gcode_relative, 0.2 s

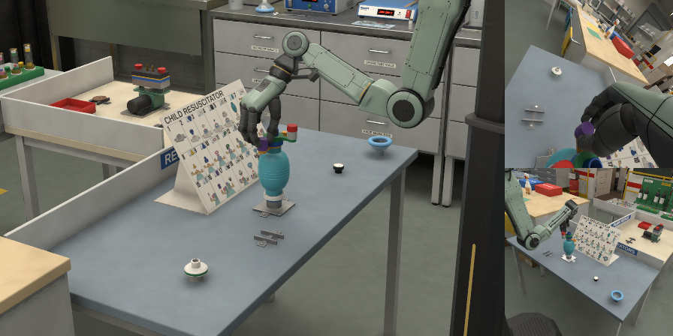R 476 235 231, 0 0 -100, 22 97 0, 22, tips 19 36 149, 31 76 150, 8 77 150, -13 48 80. Base. Camera -982 1617 994, 68 -62 -39, -68 -73 -2

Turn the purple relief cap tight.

G91 G1 X0.0 Y0.0 Z0.0 A0.0 B0.0 C0.0 S6.0
M100 (thumb) 1.1 6.7 -2.7
M100 (index) -0.7 -0.9 -1.6
M100 (middle) 0.0 -1.5 -1.7
M100 (ring) 0.0 -0.1 -1.6
